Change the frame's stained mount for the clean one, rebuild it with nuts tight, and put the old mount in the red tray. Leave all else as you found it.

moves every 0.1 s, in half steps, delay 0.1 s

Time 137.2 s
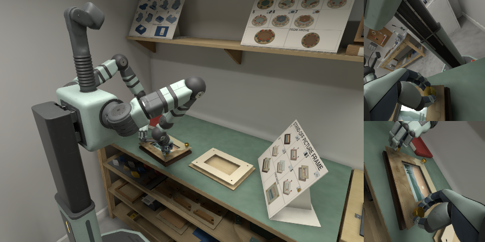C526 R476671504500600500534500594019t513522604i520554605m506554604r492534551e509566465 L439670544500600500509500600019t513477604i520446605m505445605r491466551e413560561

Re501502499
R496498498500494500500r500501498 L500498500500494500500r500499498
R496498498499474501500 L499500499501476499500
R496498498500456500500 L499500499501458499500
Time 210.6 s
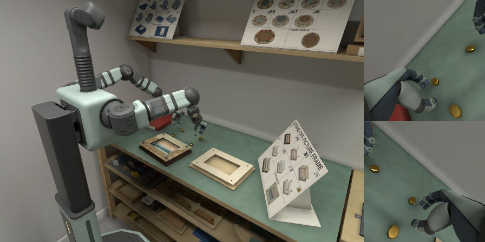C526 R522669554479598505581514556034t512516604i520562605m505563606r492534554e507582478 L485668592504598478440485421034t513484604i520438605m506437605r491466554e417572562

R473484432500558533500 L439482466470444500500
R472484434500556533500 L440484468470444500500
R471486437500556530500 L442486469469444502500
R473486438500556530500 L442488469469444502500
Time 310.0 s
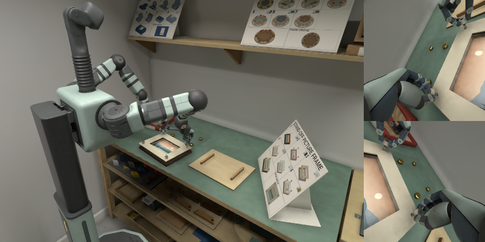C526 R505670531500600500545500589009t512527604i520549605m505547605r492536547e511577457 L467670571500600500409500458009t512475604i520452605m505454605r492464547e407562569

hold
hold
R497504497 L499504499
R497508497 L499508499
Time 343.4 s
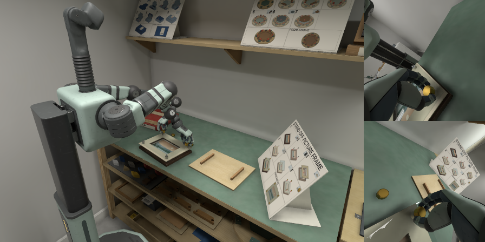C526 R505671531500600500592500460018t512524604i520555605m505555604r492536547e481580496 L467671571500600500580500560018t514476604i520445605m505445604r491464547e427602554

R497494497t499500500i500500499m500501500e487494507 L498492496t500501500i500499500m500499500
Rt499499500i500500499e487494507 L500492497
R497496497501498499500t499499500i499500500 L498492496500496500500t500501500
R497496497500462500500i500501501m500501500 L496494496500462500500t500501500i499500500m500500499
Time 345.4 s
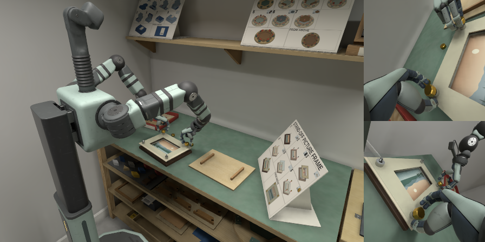C526 R505671531500600501411500546036t512515604i520564605m506564605r492534555e501576476 L467670571499600499416499446037t513485604i520436605m505436605r491466555e409562568

R498500496499400499500 L501498496501398499500
R498500496497396500500 L501498496501396499500
R497500497497392500500 L500498497503390500500
R497498497499392499500e446584545 L499500499501388501500
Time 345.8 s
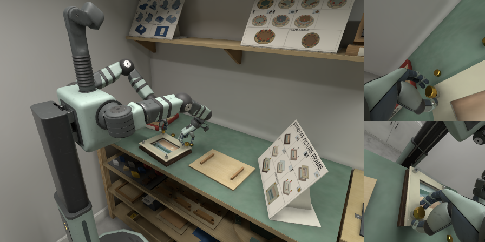C526 R505671531500600500405500470036t512515604i520564605m506564605r492534555e495594485 L467670571500600500478500402037t513485604i520436605m505436605r491466555e424569555

R494496497499418499500 L497500494500414500500
R493496496500462500500 L497500494500460500500
hold
hold
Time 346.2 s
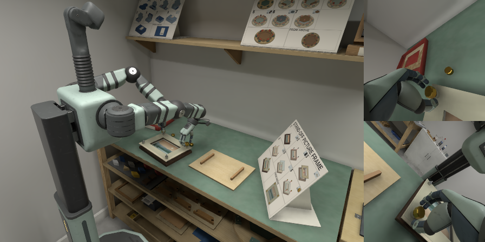C526 R505671531500600501422500437036t512515604i520564605m506564605r492534555e489600490 L467670571500600500516500401037t513485604i520436605m505436605r491466555e430574550

L499498499500500500500
R497498497 L499500499
Rt500502500i500499500m500498500 Lt499499500i500502500m501501500
Rt500505500i500495500m500495500 Lt499495500i500505500m501505500e505500491
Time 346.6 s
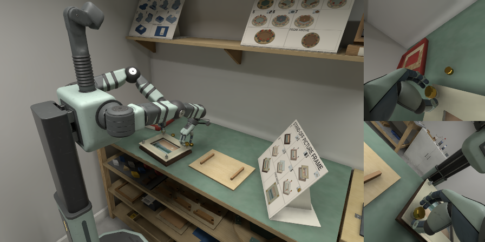C526 R505671531500600500422500438036t512515604i520564605m506563605r492534555e489600490 L467670571500600500516500401036t513485604i520436605m505436605r491466555e430574550

Ri500492500 L499498499t499492500m500508500
R496496496t500504500i500496500m500495500 Lt500496500i500505500m500504500
Rt500503500i500496500m500495500 Lt500497500i500505500m500504500
Rt500503500i500497500 Lt500497500i500505500m500504500
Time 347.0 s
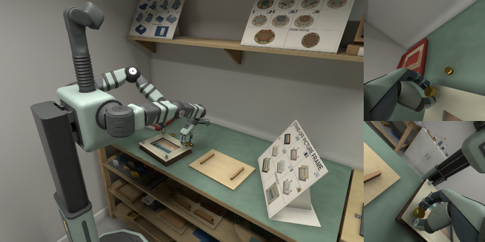C526 R505671531500600500422500438024t513520604i520557605m506557605r492534555e489600490 L467670571500600500516500401024t512479604i520443605m505443605r491466555e430574549

Rt500503500
Rt500503500i500501500m499500500 Lt501500500i500501500m500499500
Ri500498500m500498500 Lt501493498i499504499m500502499r500500499
Rt501509498i499495499m500494498r500500498 Lt501486496i499507498m500505498r500500497
Rt501515495i499491497m500491496 Lt501483495i499509497m499508497
Rt501516495i499491497m499491496r500500497
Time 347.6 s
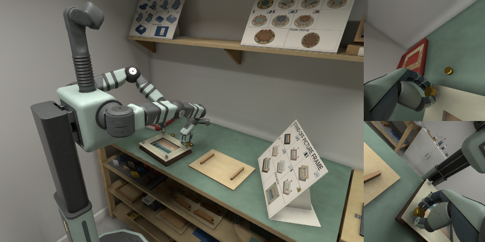C526 R505671531500600500422500438020t513523604i520555605m506555605r492534554e489600490 L467670571500600500516500401020t512477604i520445605m505445605r491466553e430574549

Rt502517495i499490498m499490497 Lt502483495i499509497m500508497r500500498
Ri498491498r500500498 L499498499m500507498r500500498e505500491
Rm500491497r500500498 Lr500500498e507496487
Rr500500498 L500498497r500500498
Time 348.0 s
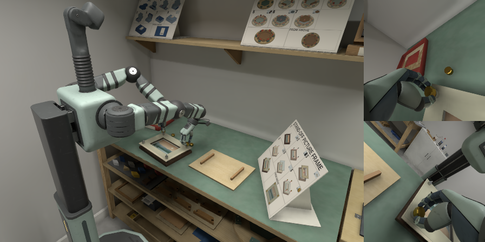C526 R505671531500600500422500438018t512523604i520554605m505554605r492534551e489600490 L467670571500600500516500401019t512477604i521446605m505445605r491466551e431573548

R497498497t501510498i499494498m500495498r500500498 L500500497
Rt501508498i500495498m500496498r500500498 Lr500499498
R497496497500510500500t501507498r500501498 L500498497500510500500
R497498497500550500500t501508498 L501500499500550500500
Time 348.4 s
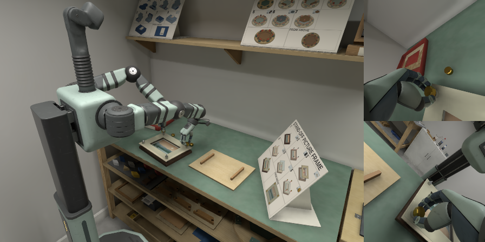C526 R505671531500600500421500438019t512523604i520555605m505554605r492534549e489600489 L467670571500600500515500401019t512476604i521445605m505445605r491466549e431572547

R496498499500588500500t501511498i499494499m500494498 L500500500500588500500
R496496499500606500500t501513496i498492498m500493497r500501499 L500500500500606500500i498509498r500499499
R496496499500608500500t502515496m500492497 L500500500500608500500
R496498499501604501500 L499500501500604500500
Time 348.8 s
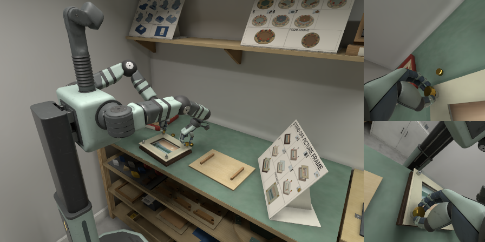C526 R505671531501600500400501498019t512523604i520554605m505554605r492535548e498586481 L468670571499600500453500412019t512477604i520446605m504445605r491465548e421563556

R494496500501600501500r499501499 L499500501499602499500
R494496500501600501500m499494498 L499500501497602500500e434500558
R496496502501602501500t503514496i499494498m499495498e516444454 L499500501500604500500
R496496502501604501500t503513496i499495498 L499500501499606499500
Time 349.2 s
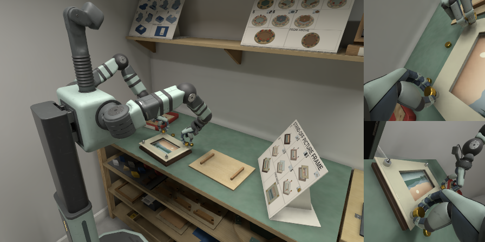C526 R505671531500600499434501575018t512522604i520553605m505553605r491536547e502571472 L468670571499600500403499477019t513478604i520446605m504446604r491464547e408561567

R496496502503606500500t503512497i499495499m500496499 L500502500499608499500e478536532
R496498502501608499500 L500502500499610499500t500483495i499508498m501505498r500499500
R496498502500608500500t503516496i499494499m500494498 L499500501497610500500
R497498500501604501500t503514496i499494498 L499500499499606501500t499484495i499507497
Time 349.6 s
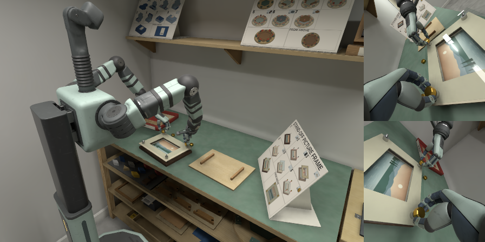C526 R505671531500600499498501600019t512522604i520554605m505554606r491536546e502563469 L468670571500600500411500546019t514478604i520446605m505447604r491464547e407568571

R499498501501600501500t503512497i499495498m500494497 L499502499500602500500t498485496i498507498m500504499
R497498500500600500500t503509498i499496499m500495498 L499500499500600500500t498486496
R497498500499600499500t502508498i500497499m500496498 L499500499500600500500t498484495i498508498m500505498
R497500500499600499500t502510498i499495499m500494498 L499500499499602501500t498483495i499509497
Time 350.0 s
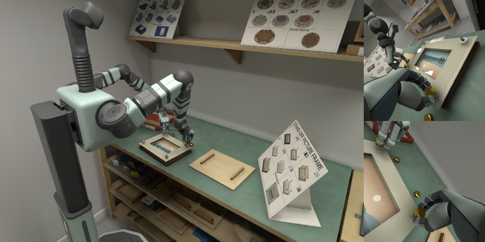C526 R505671531499600500567501574019t512523604i520554605m505555606r491536546e494562479 L468670571501600500466500594019t514477604i520445606m505446605r491463547e415581568

R497500500501606499500 L497500497501606501500t498484495
R497498500501610499500t501510497 L497500497501608501500t498484495i499510497m499507497e543594452
R496498499500610500500 L498500496501608501500
R496500499500590500500 L498498496499586501500
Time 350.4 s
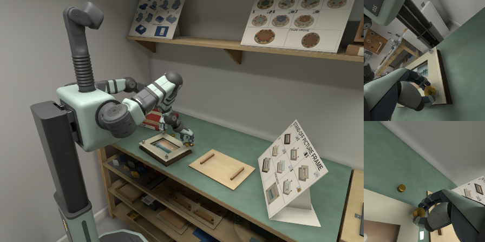C526 R505671531500600501600500506019t512523604i519554606m505555606r491536546e483571493 L467670571501600500544500590019t512476604i521445605m505445605r491463547e424599560

R494500497497548500500t502509498i500496498m500495498 L498498496499546501500
R494498497499516501500i500495498m500494498 L497498494501514501500
Rt502510497i499494498m500493497
R496498499500500500500t501513496i498491497m500491496
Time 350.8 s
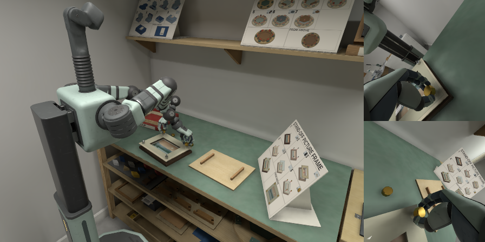C526 R505671531500600500597500474019t513524604i520555605m505555606r491536546e480575496 L468670572500600499569500573019t512476604i521444606m505445605r491463547e426603556

Rt501507498i499495499m500495498 Lt500492498i499506498m500505498
R497498497t500501500i500499500m500499500 L497498497t500499500i500501500m500501500
R496498496t500499500i500501500m500501500 L496498499t500501500i500499500m500499500e503498497
Rt500499500i500501500 Le504494498
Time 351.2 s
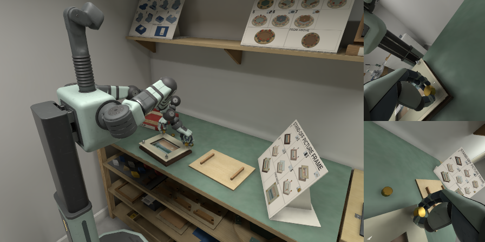C526 R505671531501600500597499474020t513523604i520556606m505556606r491536546e480575496 L468670572500600500569500573020t512476604i521443606m505443605r491463547e426602556

R497498497499480501500t500499500m500501500 L496498499500478500500t500501500i499500500m500500499
R499498499500436500500t500499500i500501500m500501500 L496498499500436500500t500502500i499500500m500499500
R499498499500404500500t500495500i500504500m500504500 L496498499503404500500t500505500i500496500m500496500
R497498497500394500500t500493500i500507499m500507499r500499504 L496496496501394501500t500507500i500493499m500493500r500502503
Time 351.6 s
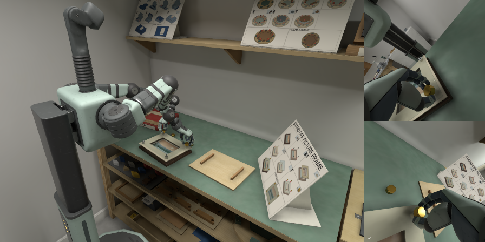C526 R505671531500600500600500506023t513522604i520558606m505558606r491536546e485568491 L468671572500600500543500590024t512478604i521441606m505441605r491463547e422594562

R497498497500394500500r501497505 L496496496500394500500i499494499r500502505
R500498497500398500500i500503500m500503500r501498506 L497498497500396500500i499498499m501498500r500502506
R501498499501400501500r500499505 L497498497500398500500t500502501r500501505
R501498499501400501500 L497498497501402499500i500501500
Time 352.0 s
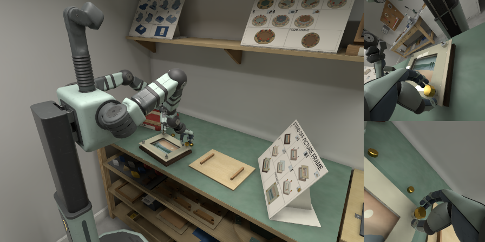C526 R504671531500600499568501574036t513515604i520564605m505564605r492534552e495561477 L467670572499600500467500594036t512484604i520436605m505435605r491466553e412577570

R501498499503400500500r500500502 L499498499501402499500r500500502
R501498499501396501500 L499498499501398499500
R500498500500392500500r500500501 L499498499501394499500e464468512
R500498500500390500500 L499498501501392499500
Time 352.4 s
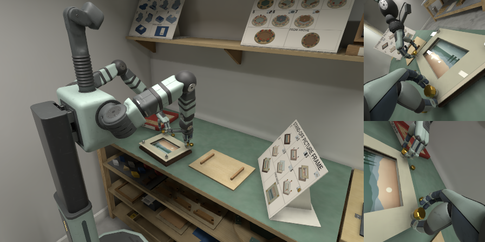C526 R504671531500600500499500600036t513515604i520564605m505564606r492534555e502563469 L467670571499600500411499546036t512485605i520436605m506436605r491466555e404567573

R499500499500390500500 L499498501501392499500
R500500497500392500500 L500498500501394499500
R500500497500396500500 L500498497501398499500
R500500497500398500500 L501498496501400499500
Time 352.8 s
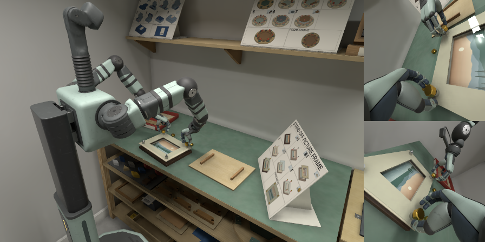C526 R505671531501600500420500561036t513515604i520564605m505564606r491534555e501573475 L467670571499600499408499460036t512485605i520436605m506436605r491466555e407563569

R498500496500400500500 L501498496503400500500
R498500496497400500500 L503498497503398500500
R497498497499396499500 L500498497501394499500
R497498497499394499500e456590544 L500500497501390499500
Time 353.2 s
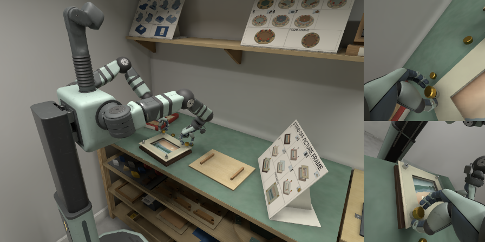C526 R505671531500600500400500498036t513515604i520564605m505564606r491534555e497591483 L468670571500600499452499412036t512485605i520436605m506436605r491466555e422567558

R497498497499394499500 L498500496501390501500
R494496497499426499500 L497500494500422500500
R493496496499468499500 L497500494500466500500
hold
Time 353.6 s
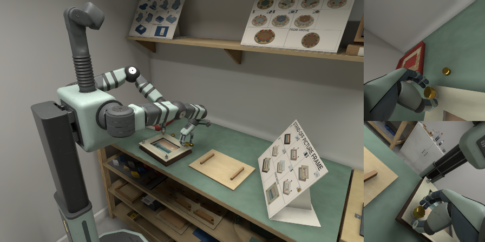C526 R505671531500600501421500439036t513515604i520564605m505564606r491534555e489601489 L468670571501600500515500401036t512485605i520436605m506436605r491466555e430575550

L497498497
hold
hold
hold
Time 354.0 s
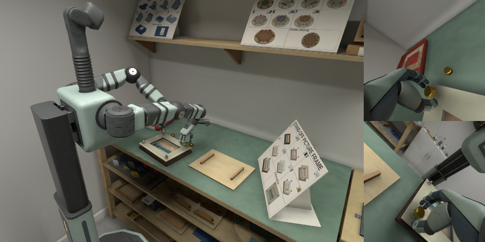C526 R505671531500600500422500438036t513515604i520564605m505564606r491534555e489601490 L468670571500600500515500401036t512485605i520436605m506436605r491466555e430575549

hold
R496498493
hold
hold
hold
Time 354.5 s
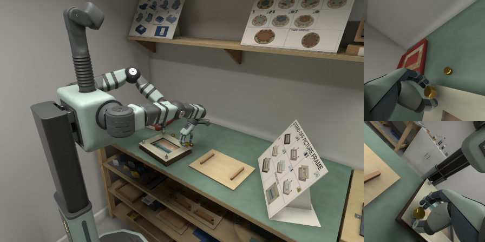C526 R505671531500600500421500438036t513515604i520564605m505564606r491534555e489601489 L468670571500600500515500401036t512485605i520436605m506436605r491466555e430575549

Rt500502501i500497500m500497500 Lt500497499i500502500m500502500
Rt500505501i500495500m500494500 Lt500494499i500505500m500505500
Rt500505500i500495500 Lt500495500i500506500
Rt500505500i500495500m500494500 Lm500505500
Rt500505500i500495500m500495500 Lt500497500i500504500m500505500
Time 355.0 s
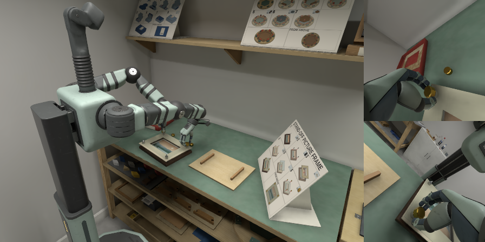C526 R505671531500600500421500438026t513520605i520558605m505558606r491534555e489601489 L468670571500600500515500401026t512480604i520442605m506441605r491466555e430575549

Rt500505500 Lt500496500i500504500
Rt500504499m500498499 Lt500498500i499500500m500501500
Rt501511497i499496499m500495498r500500498 Lt501493498i499502499m499503498r500500498
Rt501517494i498493497m500492496 Lt501487496i499505498m499505497
R496496496r500500497 Lt501486495i500506498m500506497r500500497
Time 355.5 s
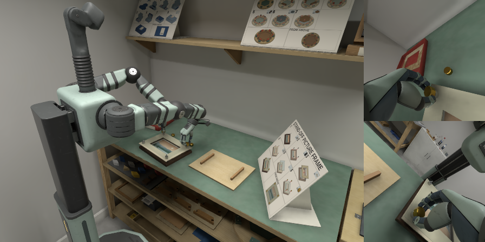C526 R505671531500600500421500438019t513523604i520555605m505555605r491534554e489601489 L468670571500600500515500401020t512477604i519444605m505444604r491466554e430575549

Rt502518494i499491497m500490496 Lt501486496i500507499m500507498
Ri499491498r500500498 Lr500500498
Rt502517495m499491497r500500498 Lr500500498
Rt502512497i499494499m499493498r500500498 Lr500500498
Ri499495499m499494498r500500498 L499500499t501490497i499505498m500505498r500500498
Rt502511498r500501498 Lr500499498
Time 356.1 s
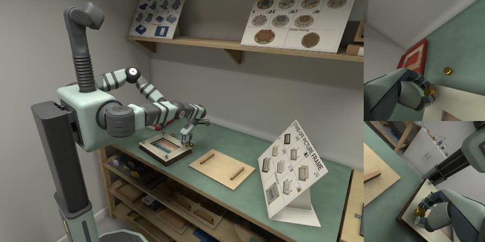C526 R505671531500600500421500438019t513523604i520554605m505554605r491534550e489601489 L468670571500600500515500401019t512476604i520445605m505444605r491466550e430575549

R497496497500514500500t501510498i499496499m500495498r500501498 L499498499500512500500i499504499r500499498
R497496497500554500500t501509498m500496498r500501498 L497498500500554500500r500499498
R496496496500592500500t501507498i500497499 L499500501500592500500
R494496497500606500500m500496499r500501499 L499500501500606500500t501489497m500505499r500499499e441460560
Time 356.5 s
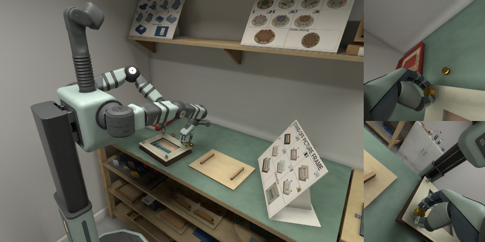C526 R505671531500600500408500461019t513523605i520555605m505555605r491535548e495595485 L468670571500600500489500401020t513477604i520445605m505444604r491465548e426569554

R494496500501608501500r500501500 L499500501500606500500t501486497i499505499m500506499
R494496500501606501500t502511497i499496499m500494498 L497500503500604500500t501484495i499506498m500507498
R496496499501602501500t502513497i499495499 L497500503500602500500t501483495
R496496499501600501500r500500499 L499500504499602499500t500483495
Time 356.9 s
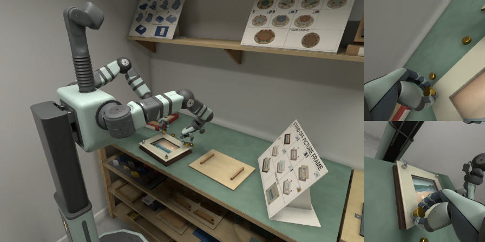C526 R505671531500600500412500547019t512522604i520554605m505554606r491536548e500577478 L468670570499600500417499445019t514477604i519446605m505445604r491464547e411563566

R497496500500602500500t502512497i499496499 L499500504499604499500
R496496502500606500500t502510498i499497499m500495498 L499498504499606499500t499483495e464522532
R497498500501608501500t502509498m500496498 L499498504500608500500
R497498500501608501500t502508498i500498499e495466485 L500500503500610500500
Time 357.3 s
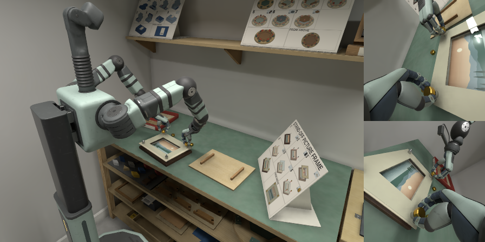C526 R505671531500600499462501592019t512522604i520553605m505554606r491536547e501565471 L468670570499600500400499509019t514477604i519446604m505445604r491464547e403565573

R497498500500608500500r500500501 L500500503499610499500
R497498500500604500500t503509498i500497499m500494498 L500498503499608499500t497483494
R497498500500600500500t503512497i499495499m500492497 L501498501500602500500
R497498500499600499500t503515496i499493498m500491496 L500500500500600500500
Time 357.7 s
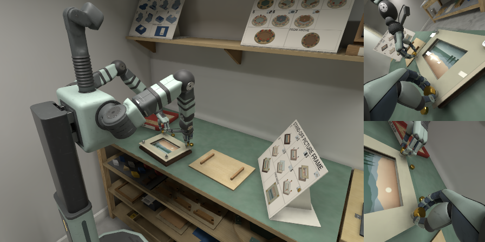C526 R505671530499600500538501592019t512523604i520554605m505555606r491536547e496560475 L467670571500600500437500578019t514476604i520445605m505445605r491464547e410574571

R496498499499600499500t503514496i499494498r500500499e452514565 L501498499500600500500
R496498499501602499500t502513497m499491497 L500498497500602500500t497485495i499507498
R496498499501606499500t502512497 L500498497500606500500
R496498499500610500500 L498498496500610500500
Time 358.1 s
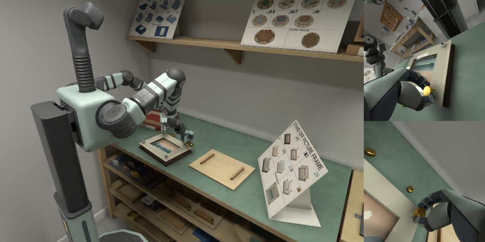C526 R505671531500600500591500542018t513524604i520554605m505555605r491536547e486565489 L467670572501600500507500600019t513475604i520444605m505443605r491464547e420590565

R497498497500610500500m500492497 L497498494501608501500
R496498496500586500500t502511497i499495499m500493497 L498498493501584501500
R493498496500544500500t502510497i499496499 L498496493500542500500
Rt501509498m500494498 L496496493500512500500
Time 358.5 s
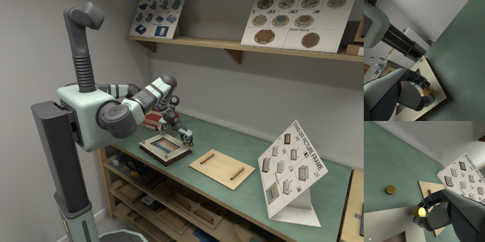C526 R505671530501600501597500474018t513524604i520554605m505555606r491536547e479573496 L468671572501600499568500573019t512475603i520444605m505443605r491464547e426602556

R494498497499502501500t501508498
Rt501508498m500492497
Lt497491498i500505499m500506498
Rt500504499i499497499m500496498 L497496494t499496499i500502499m500503499
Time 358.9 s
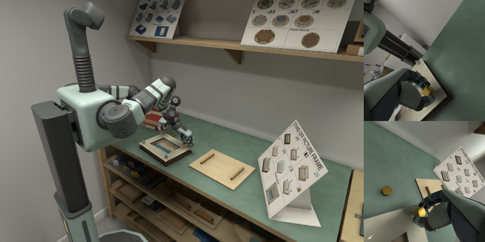C526 R505671530500600500596500474019t513524604i520555605m505555606r491536547e479573496 L468671572500600500569500572019t512475604i520445605m505443605r491464547e426602556

R496498496t499500500i500500501m500500501 Lt500499500i499500500m500501500
Rt500499500i500501500m500501500 L498496496t501500500i499500500m500499500
Rt500499500 Lt500501500i500499500e501500496
R498498496500476500500t500499500i500500499m500501499 L498498496500476500500e495478509
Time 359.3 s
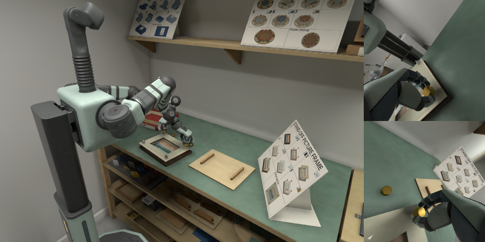C526 R504671530500600500596500474022t513523604i521557606m505557606r491536547e479573496 L468671572500600500569500572022t512476604i520443605m505441605r491464547e426603555

R500498497500432500500t500498500i500500499 L496498496501432501500t500501500i500499500m500499500
R500498497500402500500t500495500i500504500m500505500 L494498497501402501500t500505500i499496500m500496500
R497498497500392500500t500493500i499507500m500507500r500499504 L494496497501394499500t500507500i499494500m500495500r500501504
R497498497500394500500m500505499r500499505 L497496497501396499500i500495500
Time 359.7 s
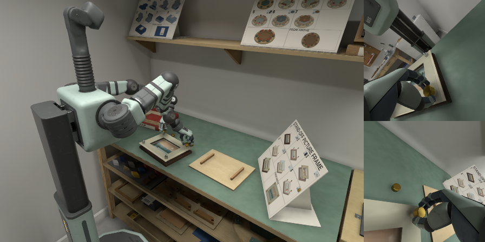C526 R505671530500600500596500526028t513519604i521559605m505560606r491536547e486564488 L468671572500600500523500597028t512479604i520440605m505439605r491464547e420588565

R500498497501400499500r500500505 L497498497500400500500t500504500i500498500m500499500r500501505
R501498499501404499500i500501500r500499505e559490429 L497498497499402499500r500501504
R501498499500402500500 L499498499500404497500r500501504
R501498499501400501500r500499503 L499498499501402499500
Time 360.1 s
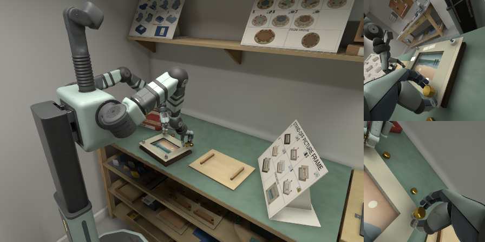C526 R504671530501600499554500584036t513515604i520564605m505564605r491534553e497560474 L468670571500600500450500587035t512484604i519436605m505436605r491466553e408575572

R500498500501396501500 L499498499501398499500
R500498500500392500500 L499498499501394499500
R500498500500390500500 L497498500501392499500
R501498499500390500500 L499498501501392499500
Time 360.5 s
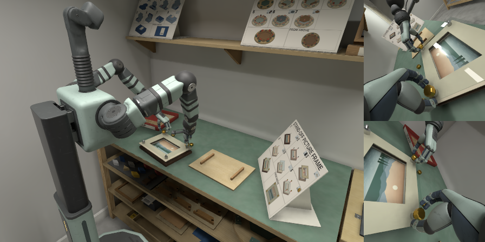C526 R504671530501600500479501598036t513515604i520564605m505564605r491534555e501565471 L468670571500600500404500527036t512484604i519436605m505437605r491466555e401567575

R500500497500392500500 L500498500501394499500e519490485
R500500497499394501500 L500498497501396499500
R500500497499398501500 L500498497501398499500
R498500496500400500500 L503498497501402499500
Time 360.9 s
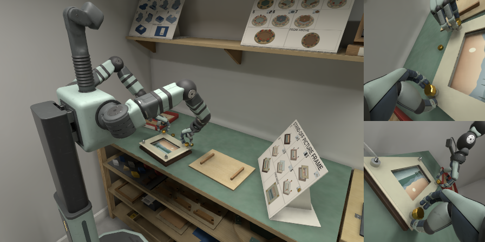C526 R505671531500600500410500544036t513515604i520564605m505564605r491534555e500577477 L467670571500600499418500443036t512484604i519436605m505437605r491466555e408565569

R498500496499398499500 L501498496503398500500
R497498497499396499500 L501498496501394501500
R497498497499394499500e457592539 L498498496500390500500
R497498497499394499500 L496500496500390500500e570546426
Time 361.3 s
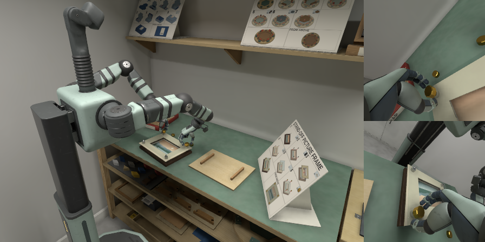C526 R505671530500600501403500477036t513515604i520564605m505564605r491534555e494596485 L468670571500600499471499404036t512484604i519436605m505437605r491466555e424572557

R494496497497426500500 L497500494501422501500e551526435
R493496496499468499500 L500498494501466501500
L498498496500492500500
hold
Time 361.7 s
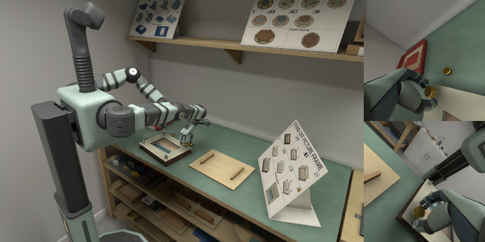C526 R505671531500600500422500437036t513515604i520564605m505564605r491534555e489602489 L468670571500600500516500401036t512484604i519436605m505437605r491466555e430575549

Rt500501500 Lm500501500
Rt500504500i500496500m501497500 Lt500496500i500504500m500504500
Rt500505500i500495500m501493500 L499500499i500507500m500505500
Rt499505500i500495500m500496500 Li500504500m500505500
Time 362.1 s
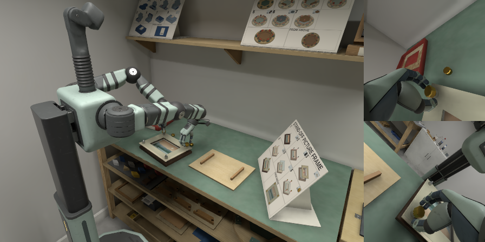C526 R505671531500600500422500438030t513518604i520561605m506561605r491534555e489602489 L468670571500600500516500401030t512482604i519440605m505440605r491466555e430575549

Rt499504500i500495500m500496500 Lt500497501i500504500m500505500
Rt500504500i500495500m500496500 Lt500497501i500504500m500504500
Rt500502500i500498500m500498500 Lt500496500m500503500
Rt500504499i500498499r500500499 Lt500499500i500501500m500501500
